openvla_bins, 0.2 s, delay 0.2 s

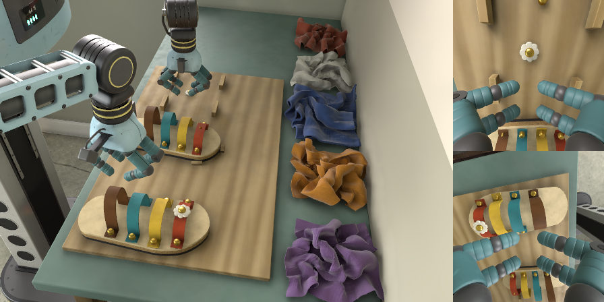R -180 39 707, -4 73 68, -95 -24 20, 20, tips 19 -18 109, 19 18 109, -19 18 109, -19 -18 109. L -107 -152 1047, -3 73 68, 99 10 -6, 20, tips 18 18 109, 19 -18 109, -19 -18 109, -19 18 109. Base. Camera 663, 4 -72 -69

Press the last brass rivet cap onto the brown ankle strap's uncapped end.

128 128 128 128 128 128 45 128 128 128 128 128 128 128 128 128 128 128 128 135 111 152 128 129 129 45 128 128 128 128 128 128 128 128 128 128 128 128 128 128 128
